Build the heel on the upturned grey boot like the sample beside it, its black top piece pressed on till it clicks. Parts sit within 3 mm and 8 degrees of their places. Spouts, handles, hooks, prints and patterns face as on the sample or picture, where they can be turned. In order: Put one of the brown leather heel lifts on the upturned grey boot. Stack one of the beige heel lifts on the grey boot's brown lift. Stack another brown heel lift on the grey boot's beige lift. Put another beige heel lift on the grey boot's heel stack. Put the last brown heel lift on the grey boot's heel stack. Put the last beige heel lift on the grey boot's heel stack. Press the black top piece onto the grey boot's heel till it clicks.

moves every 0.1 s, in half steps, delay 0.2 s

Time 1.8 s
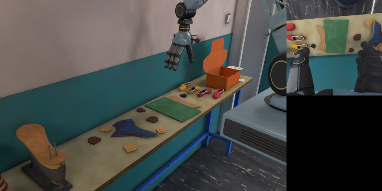C523 R551592589499600500426499433152t500408676i530590678m500590678r470590678e603456509

hold
Ri500505498r500505498
Ri500516492r500516492
Ri500522488r500522488
Ri500523486r500523486
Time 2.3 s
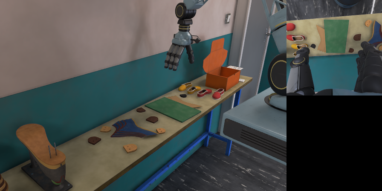C523 R551592589499600500426499433152t500408676i530592677m500590678r470592677e602456509

Ri500519487r500519487
Ri500513490r500513490
Ri500509493r500509493
hold
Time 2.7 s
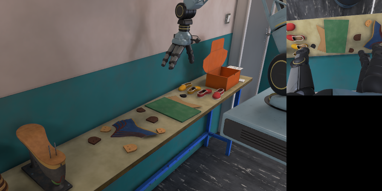C523 R551592589499600500426499433152t500407676i530618662m500590678r470618662e603456509

Rt500502500m500499500
R500502500t500505500m500495500
R500506498t500508500m500492500
R496514496500494500500t500510500m500490500
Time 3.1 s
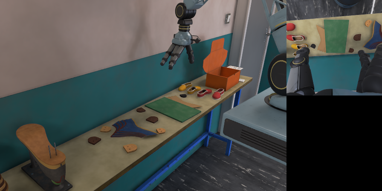C523 R551592589499600500426499433152t500408676i530625657m500590678r470625657e602456509

R491520493500490500500t500511500m500490500
R483524488500484500500t500509500m500490500
R478526482500476500500t500507499m500490499
R472528477500468500500t500506499m500490499
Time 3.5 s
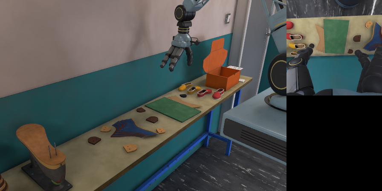C523 R550595588499600500429499430134t500420676i530625657m500577679r470625657e602457510

R466530473500464500500t500506499m500490499
R461530468500462500500t500507500m500489500
R457530466500462500500t500508500m500489500
R457530468500462500500t500508500m500488500
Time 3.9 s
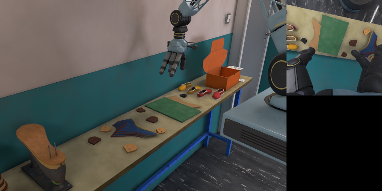C523 R544601583499600499448499415114t500427676i530625657m500565678r470625657e600459512

R457530466498462500500t500509500m500488500
R459530466498462500500t500509500m500488497
R459530468500460500500t500509500m500488492
R461532468500460502500t500509500m500493495
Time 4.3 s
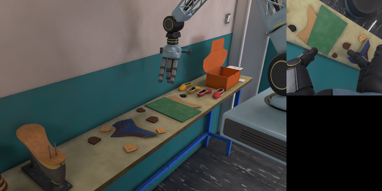C523 R535607575500600499474499404092t500436676i530625657m500551678r470625657e597462515

R459532468500462502500t500509500m500496494
R461534468500462500500t500509500m500498496
R461536470500460500500t500510497
R465540471500460500500t500511491
